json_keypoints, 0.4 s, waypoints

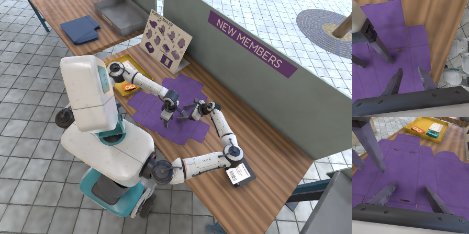R 500 -139 19, -1 65 -76, 100 1 0, 98. L 372 -101 57, 1 0 -100, -100 -1 -1, 54. Base. Camera -86 -295 986, 48 16 -86, 47 -88 10
{"right": {"points": [500.8, -217.3, 110.7, 441.0, -140.0, 19.3, 559.3, -138.8, 19.6]}, "left": {"points": [370.9, -101.1, 177.0, 335.3, -101.0, 56.6, 409.4, -100.5, 57.5]}, "base": [0.0, 0.0, 0.000]}

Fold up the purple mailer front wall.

{"right": {"points": [494.3, -213.6, 88.8, 432.5, -139.3, -4.2, 552.5, -136.8, -4.5]}, "left": {"points": [372.2, -101.0, 175.7, 362.1, -100.7, 55.7, 382.4, -100.6, 55.7]}}
